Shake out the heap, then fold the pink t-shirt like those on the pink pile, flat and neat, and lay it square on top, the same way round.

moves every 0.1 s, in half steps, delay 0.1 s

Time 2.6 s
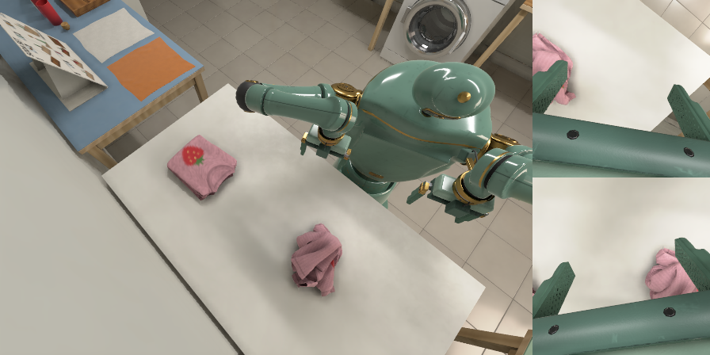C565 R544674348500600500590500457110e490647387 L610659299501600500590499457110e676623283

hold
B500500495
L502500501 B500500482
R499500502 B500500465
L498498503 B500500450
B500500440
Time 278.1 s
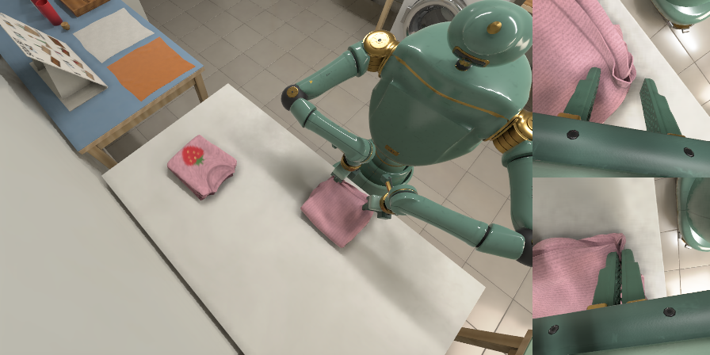C565 R569728355489599499571509570004e526673407 L599731323494598519598509484045e660656276

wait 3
L500502500
L500504500
L502506501
hold
L502504501
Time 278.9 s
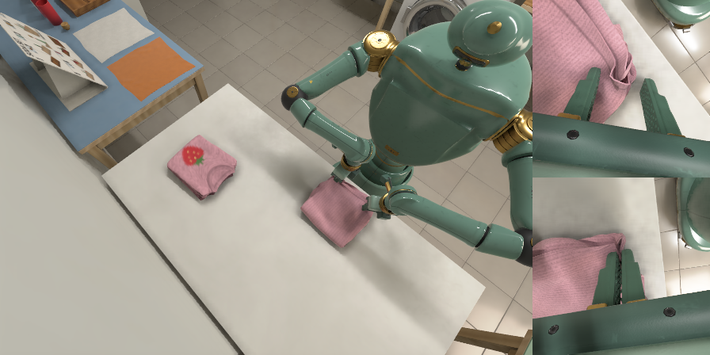C565 R569728355489599499571509570004e526673407 L599731323494598518598509484045e660656276

L500504500
hold
hold
L502504501
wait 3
L500504500500500500497
L499506502500498503500
L498506503502498504494
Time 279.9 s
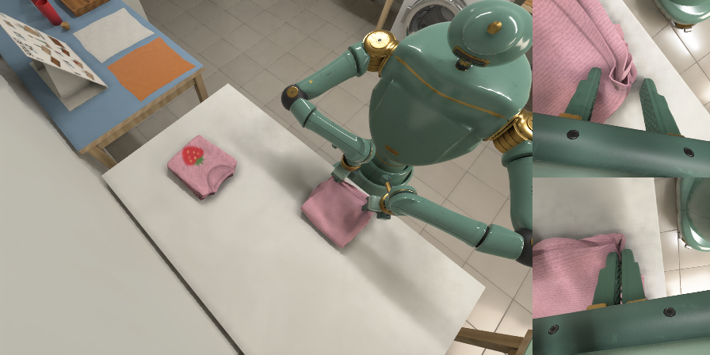C565 R569728355489599499571509570004e526673407 L599732323492598518598511484042e661657276

L498504503502500504500
L497504500500500503493
L496504502500500503500
L495504504502498504491
L493504502501498506500
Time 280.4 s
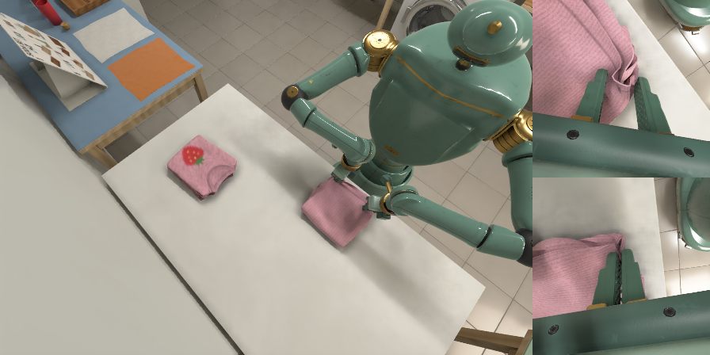C565 R569728355489599499571509570004e526673407 L597732323487597519598516485022e662658275

L496506502502500504500
L496504502500500503500
hold
hold
hold
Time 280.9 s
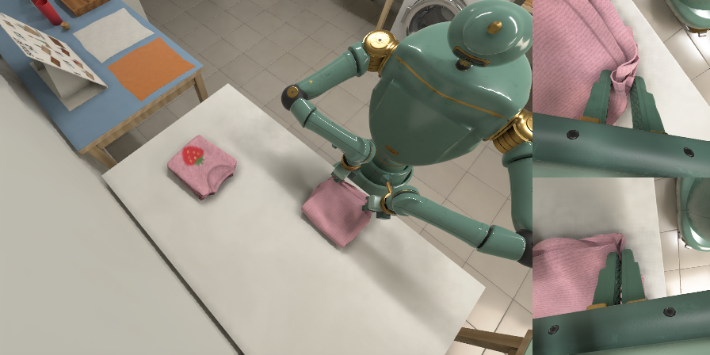C565 R569728355489599499571509570004e526673407 L597732324485597519597518485022e663658275

L497504500502500501493
L494504501504498505500
L494504501502498507494
L494504501501500506500
L496504502502500504496
L494504501
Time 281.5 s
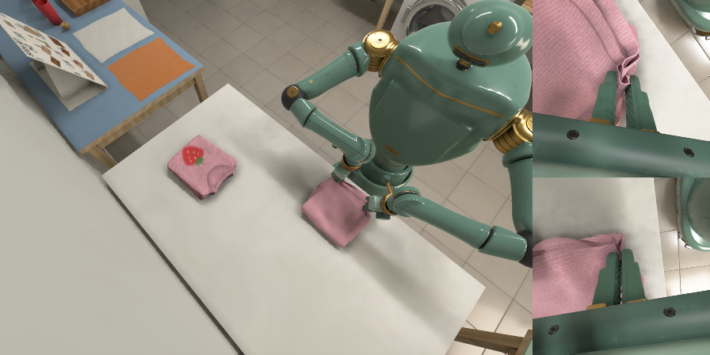C565 R569728355489599499571509570004e526673407 L595732324480596521596523486011e664660275

L496504502
hold
L499504502500498500500
hold
hold
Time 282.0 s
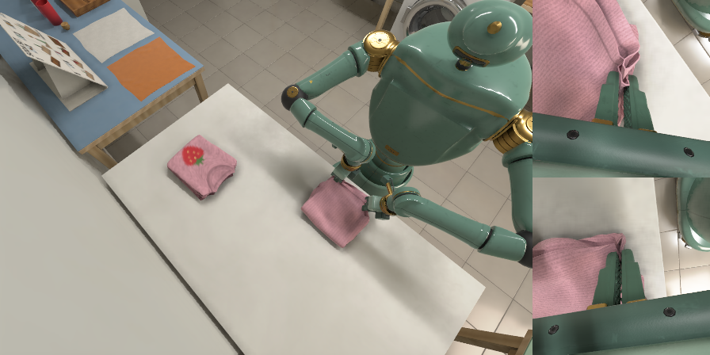C565 R569728355489599499571509570004e526673407 L594732324479595521596524487007e664660275

L499506502
hold
hold
L500504500
hold
hold
hold
hold
L499506502
hold
hold
hold
L500504500
hold
hold
hold
L500506500
hold
hold
hold
hold
L500504500
hold
hold
hold
hold
L500506500
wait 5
L500504500
hold
hold
hold
L500506500
hold
hold
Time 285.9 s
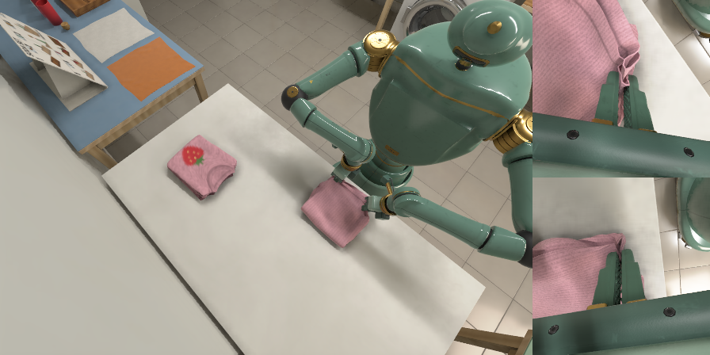C565 R569728355489599499571509570004e526673407 L594732324479595521596524487007e664660275

hold
hold
L500504500
hold
hold
hold
L500506500
hold
hold
hold
L500504500
hold
hold
hold
L500506500
hold
hold
hold
L500504500
hold
hold
hold
hold
L500506500
hold
hold
hold
hold
L500504500
hold
hold
hold
hold
L500506500
hold
hold
hold
L500504500
hold
hold
hold
hold
L500506500
hold
hold
hold
hold
L500504500
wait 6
L500506500
hold
hold
hold
L500504500
hold
hold
R498498499 L500500500500500500500
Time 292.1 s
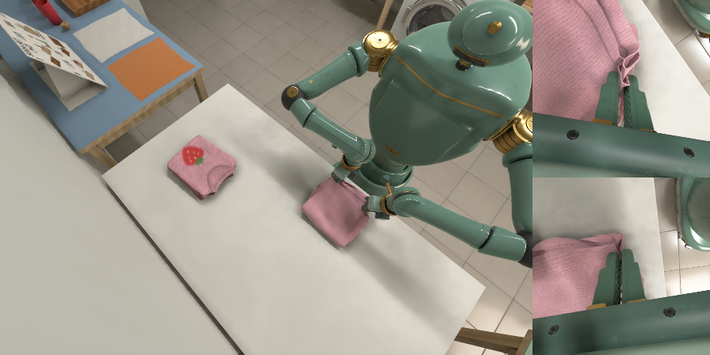C565 R569728355489599499571509570004e526673407 L594732324479595521596524487007e664660275

R497492498 L498494499500500503500
R495486496 L497488498
R495482496 L495480496501498506500
R494480495501500498500 L495476496501490506500
R495480494 L494476495501484506500
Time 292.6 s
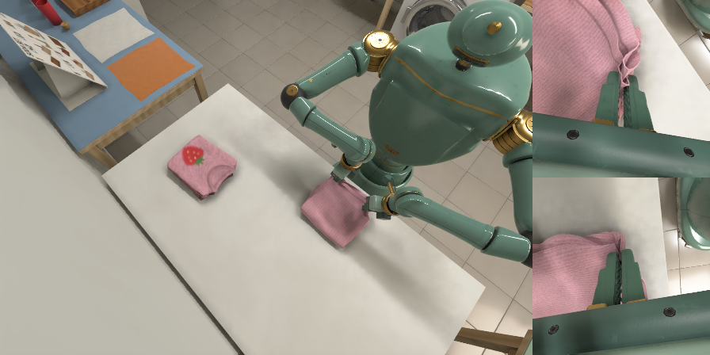C565 R567725354489599499571508570004e525671407 L593728323476595521596527489007e666659275

R493480492501500498500 L494478495502482507500
R493480492501500498500 L494480495504480505500
R493480492 L495480494504480505500
R493480492501500498500 L495480494501480506500
R493484492503500500500 L495484496502484504500
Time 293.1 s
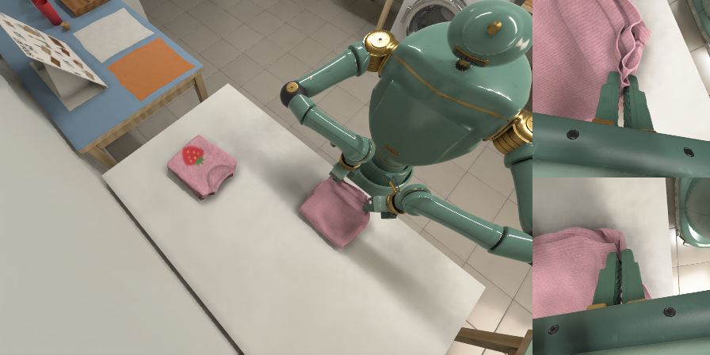C565 R566720352491600500571506570004e525668406 L592723321467593518595532507007e669658274

R495488496503500500500 L497488498500488503500
hold
hold
L500498500
R500500500
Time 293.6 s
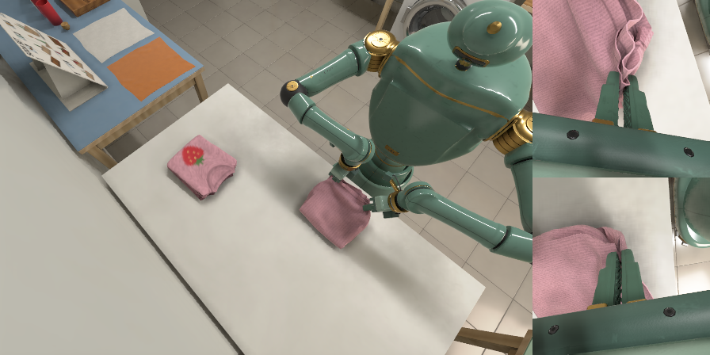C565 R565718351491600502571505570004e525666406 L591721321465592516593534513007e670658274

R498498499 L500498500
R495490496 L497492498503498500500
R490482490 L493482492504494501500
R483472482 L488472486507490500500
R478464479501500498500 L483464482510488500500
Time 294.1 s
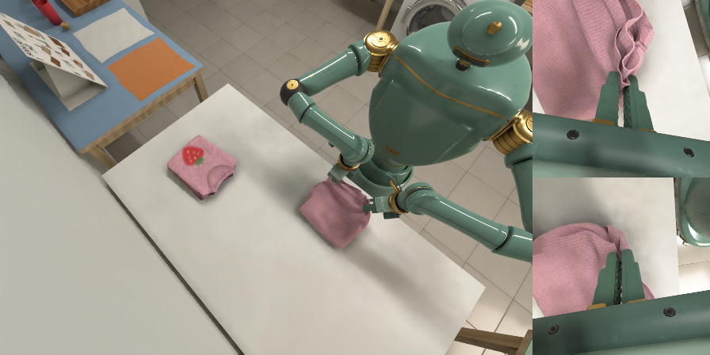C565 R563715349491600502571505570004e525664405 L590718319464592517593533517007e670657274

R477462478 L482460481510488500500
R477460478 L482458481508488499500
R477460478 L480458480507488500500
R478460476 L480460480509488502500
R478460476 L480460480510488500500
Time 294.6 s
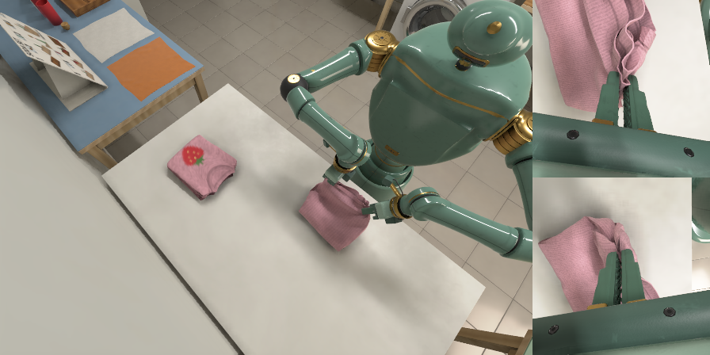C565 R556704342493600502571504570004e525656403 L584707313462590521590531531007e671653273

R477460478501498498500 L480458480510488500500
R476460479 L479458482511488498500
R478458479502500501500 L478460479511488496500
R479458477 L476460475512486494500
R478460479502500501500 L475458474512486494500
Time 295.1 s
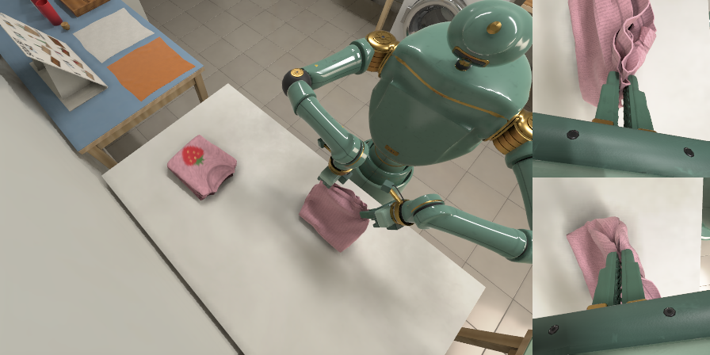C565 R550693336493600503571503571004e526647399 L578696307462589525586524545007e668650274

R477460481503500500500 L473458475512488494500
R478458479503500500500 L472460474512488494500
R478458479 L473460475513486492500
R478458479502500501500 L477458478513486492500
R479458482503500502500 L480458483512486494500
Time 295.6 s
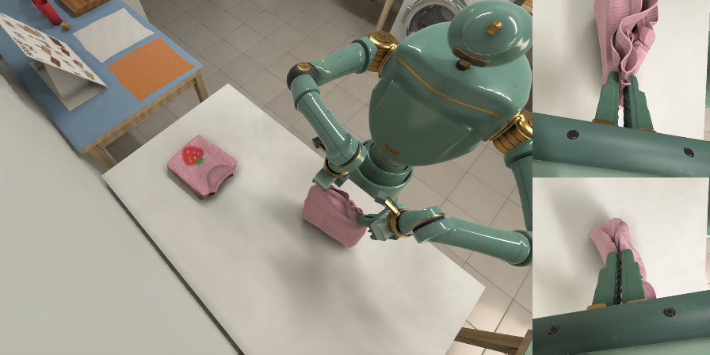C565 R544682330494600506571501571004e530638395 L571685300464588532581512558007e661645275

R479458482 L487458488512486494500
R479456482503496502500 L492456491511484496500
R479456482503492502500 L492458497510482497500
R479456482504488505500 L494458501507478498500
R478456483504484505500 L494456501506476499500
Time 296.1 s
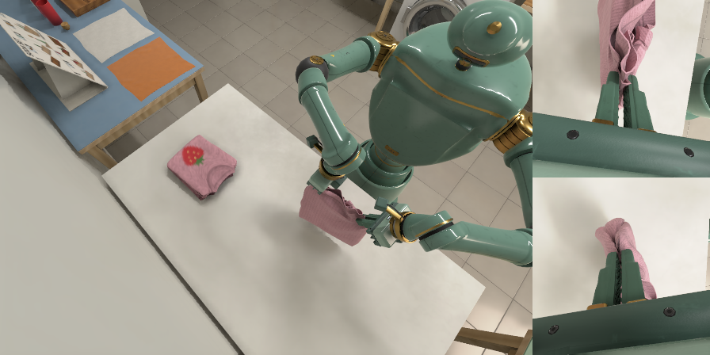C565 R538670325491599508567500575004e536628390 L568674298462586534571503571007e659641276

R478454483504482505500 L495454504504476501500
R479456484504482505500 L494456505504476501500
R482464487502484507500 L494464505506480499500
R487474490502488504500 L495474504503486500500
R494486495 L498484503
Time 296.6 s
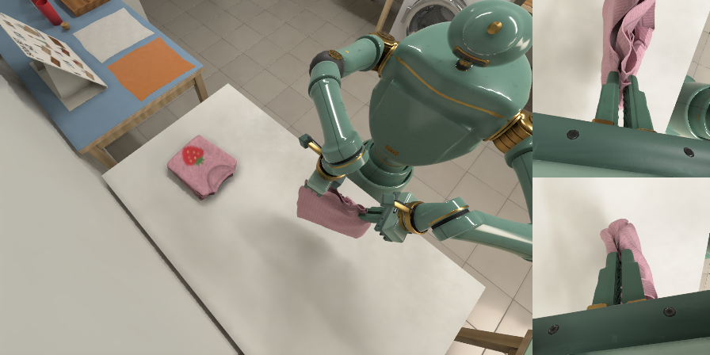C565 R533661321486599510556500583004e542622386 L566664298456585530556500583007e659637277

hold
hold
hold
hold
hold
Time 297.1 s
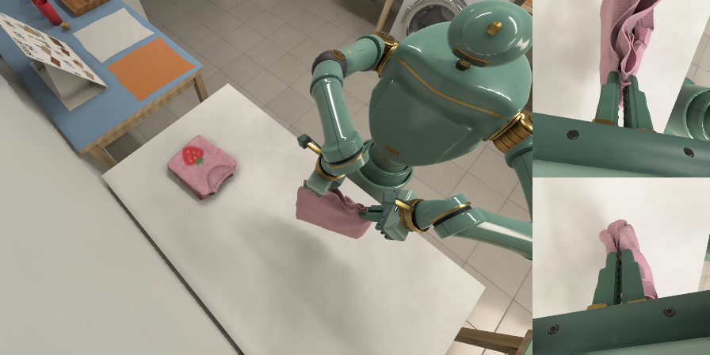C565 R533660320486599510555499584004e544621385 L566663299456585529555500583007e659636277

R502498504
hold
hold
hold
hold
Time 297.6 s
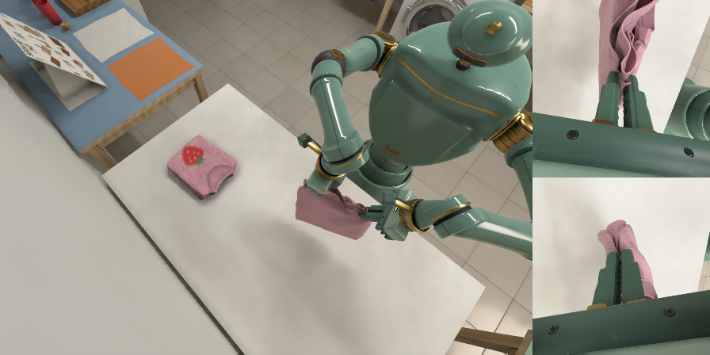C565 R533660321486599510555499584004e544621385 L566663299456585529555500583007e659636277

hold
hold
hold
hold
R497500498500494503500 L501500506502494501500
R492500494500488503500 L500498510502488501500
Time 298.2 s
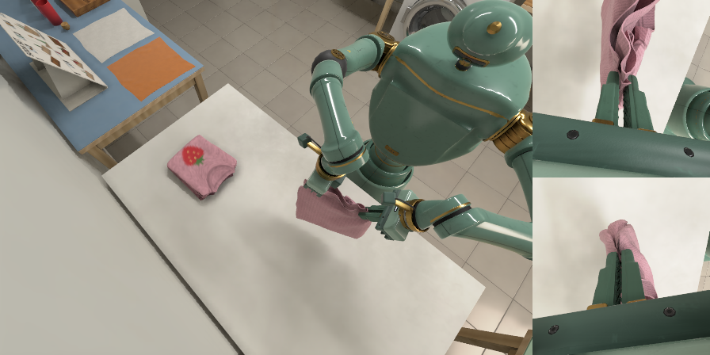C565 R533660321486599510555499584004e544621385 L566663299456585529555500583007e659636277

R488498489500482503500 L498498516500482500500
R482498487499476504500 L496498522500476500500
R480498487501474506500 L495500524502474501500
R480498487501474506500 L495498524502474501500
R481498488501474506500 L494498525502474501500
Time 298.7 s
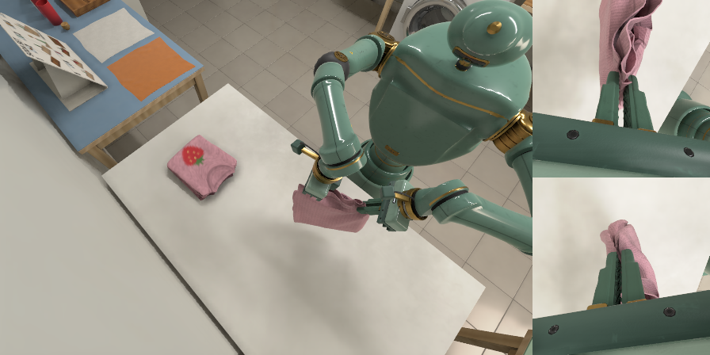C565 R528660317481598507537500593004e546621383 L564663303450584520537500593007e659636277

R480500490501474506500 L491498528500474503500
R482500491501474506500 L491500528499476502500
R482498491501474506500 L490500527500476500500
R482498494501474506500 L489500529502474501500
R482500497501474506500 L489500529502474501500
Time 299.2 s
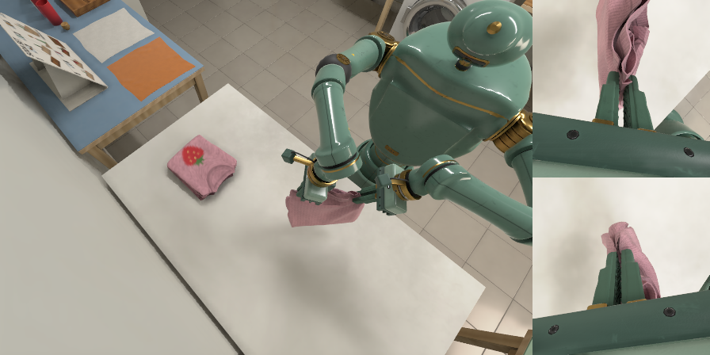C565 R523660314476597503516501599003e546621382 L562663310446584509516500599007e656634278

R484500498501474506500 L486500529500474500500
R487498498501476506500 L486498529500474500500
R488498499499476504500 L486500529500474503500
R489498502499476504500 L486500529500474503500e468476523
R489500504500476503500 L482500531502474501500
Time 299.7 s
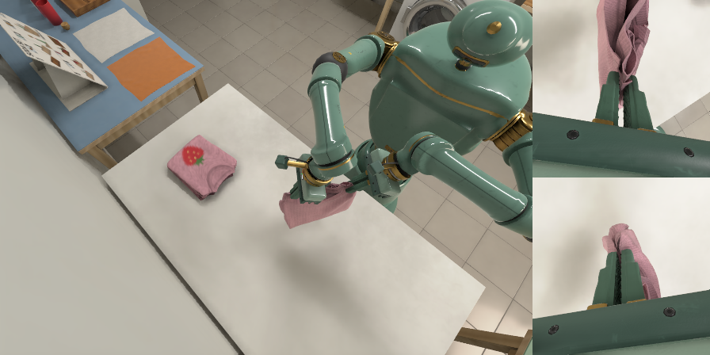C565 R519660313471596497492500600003e544621385 L558664317444583496492499600007e649630282

R488500506500478503500 L481500533504474501500
R488500506498478503500 L481500533503476502500
R488500509498478503500 L479500534502476501500
R487498510499480502500 L478500536502474501500
R484500511499480502500 L477500538503474502500
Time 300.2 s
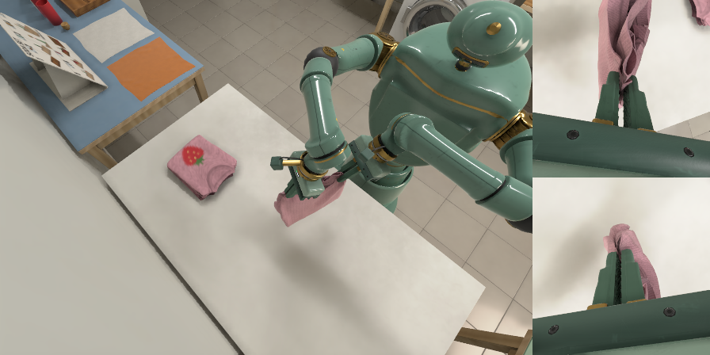C565 R516661315469595490471501596003e538622390 L552664325446582484468497595007e638625290

R484500511499478502500 L474500538503474502500
R483500512498478503500 L473500540503474502500
R482500514498480503500 L472500541503474502500
R482500517500480503500 L472500541503474502500
R482500517500478503500 L472502541503474502500
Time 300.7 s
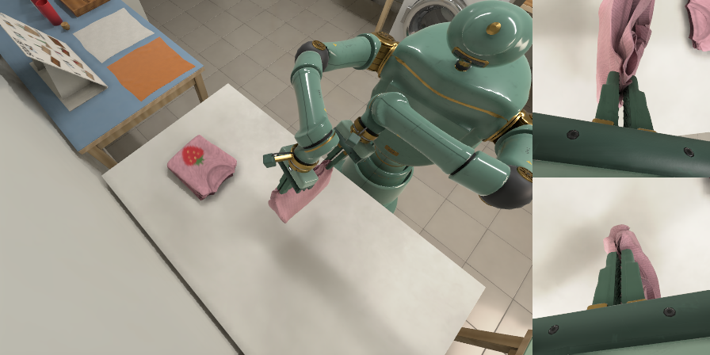C565 R511661318470594483452501588003e532623399 L543664336450582473444493582007e624622306

R481500516498478503500 L469502542502474501500
R481500518498480503500 L467500545502476501500
R481500518499480502500 L468500543503476502500
R485500516499482502500 L475502534503480502500
R489500512500488503500 L482500524502486501500
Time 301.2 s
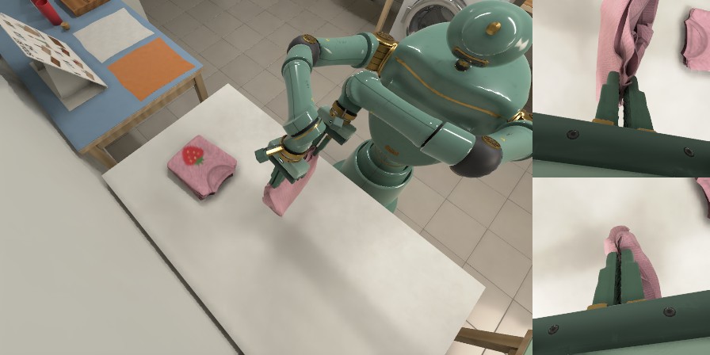C565 R505662323472593476436500576003e527625407 L534665347456582464426490567007e613621323

L492498514
R500498500500498500500 L498498506499498502500
hold
hold
hold
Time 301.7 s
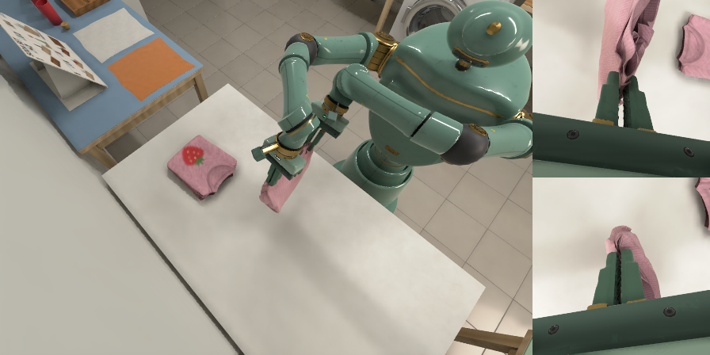C565 R504662324472593475433500574003e527625407 L532665350458582461423490563007e612621327

hold
R502498501
hold
L502496501
hold
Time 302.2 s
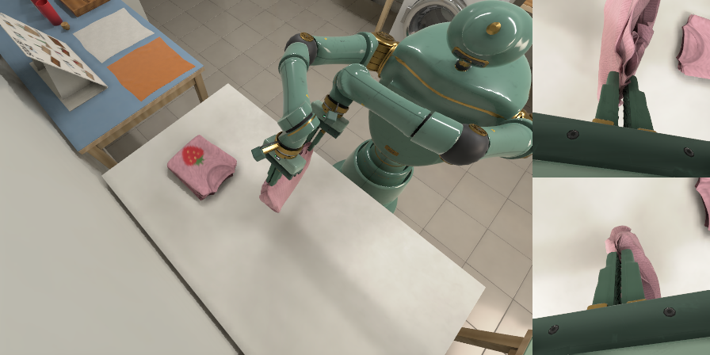C565 R504662324472593475433500574003e527625407 L532665350458582461423490563007e612621326

hold
hold
hold
hold
hold
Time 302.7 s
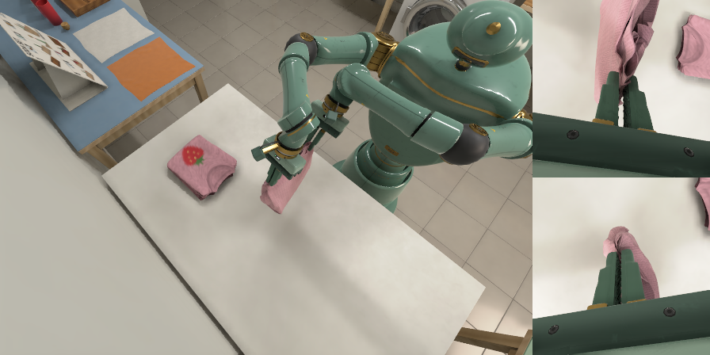C565 R504662324472593475433500574003e527625407 L532665350458582461423490563007e612621327

hold
hold
hold
hold
hold
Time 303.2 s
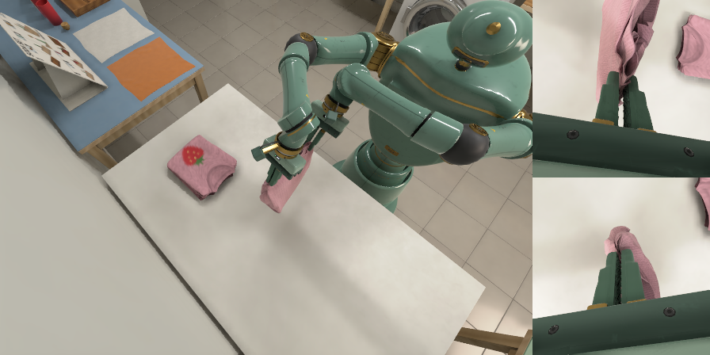C565 R504662324472593475433500574003e527625407 L532665350458582461423490563007e612621327

hold
hold
hold
hold
hold
B500499500
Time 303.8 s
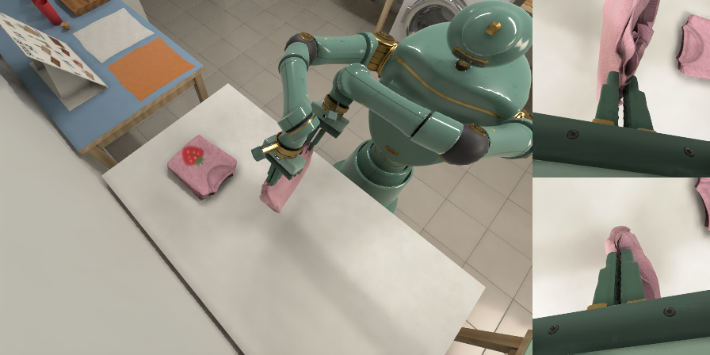C565 R504662324472593475433500574003e527625407 L532665350458582461423490563007e612621327

B501495501
L502500501 B501489502
B502483503
B504476504
B505470505
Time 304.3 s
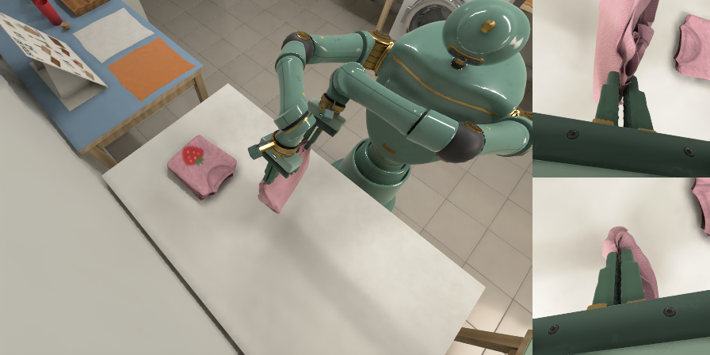C565 R500662326472593475432500573003e521625411 L529665352458582461423490563007e607621330

B505464506
B506459507
B507454508
B507449509
B508445510
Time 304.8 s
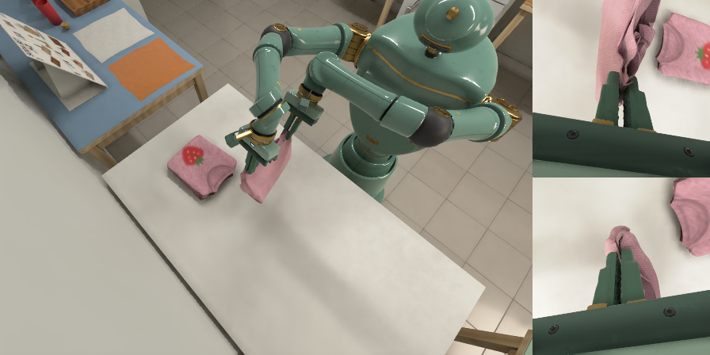C565 R487662334473593474431500572003e507625418 L514665361459582460421490561007e594621340

B509442510
B509439511
B509437511
B510435511
B510435511
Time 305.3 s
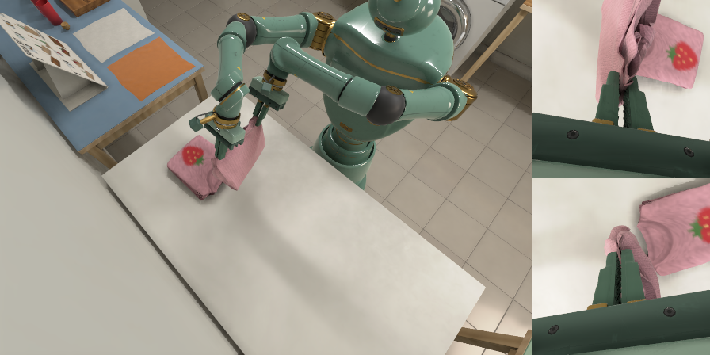C565 R461662348474593473427500569003e475625434 L488665376460582458419490558007e566621360

B510435511
B510435511
B510436511
B509438511
B509441510
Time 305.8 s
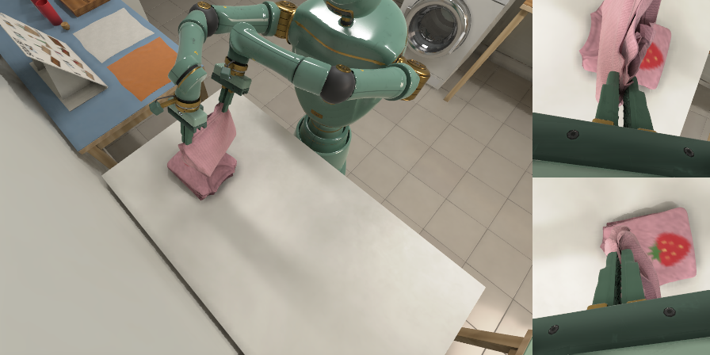C565 R437662359475593472425500566003e451625445 L463665388462582457417490554007e544621374

B508444510
B508448509
B507453508
B506458507
B505463507
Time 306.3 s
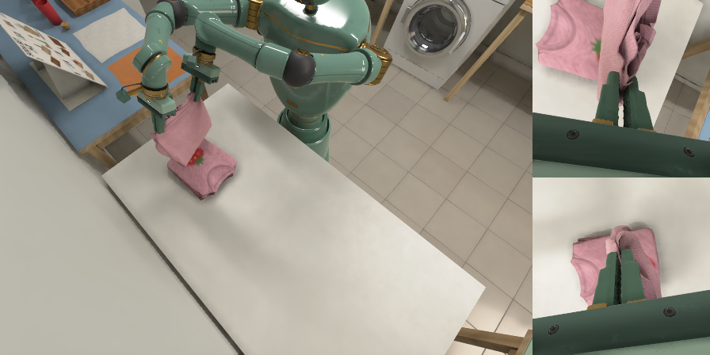C565 R413662370476593471422500563003e422625457 L438665400464582456415490551007e518621390

B505468506
B504474504
B503480503
B502487502
B501494501
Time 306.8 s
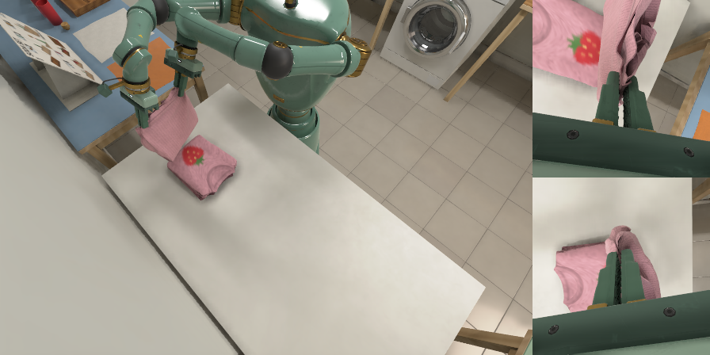C565 R403662374477593470421500562003e412625460 L426665405465582455414490550007e509621395

hold
hold
hold
hold
hold
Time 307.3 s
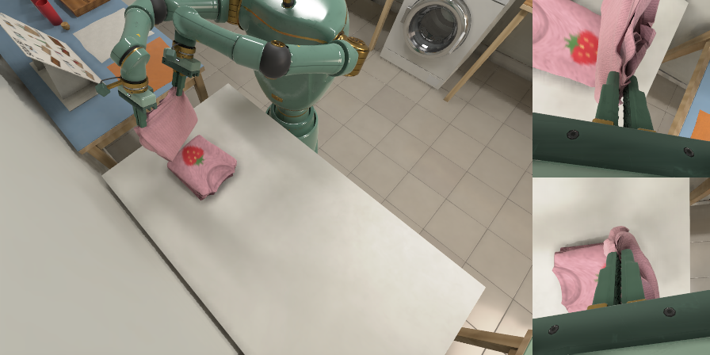C565 R402662375477593471421500562003e410625461 L425665405465582455414490550007e508621395

hold
hold
hold
hold
hold
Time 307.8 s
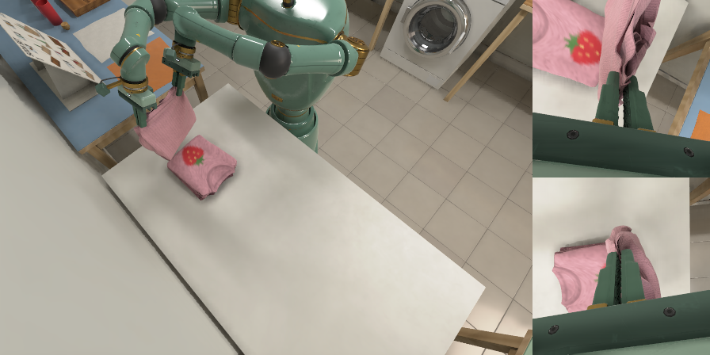C565 R402662375477593470421500562003e410625461 L426665405465582455414490550007e508621395

hold
hold
hold
hold
hold
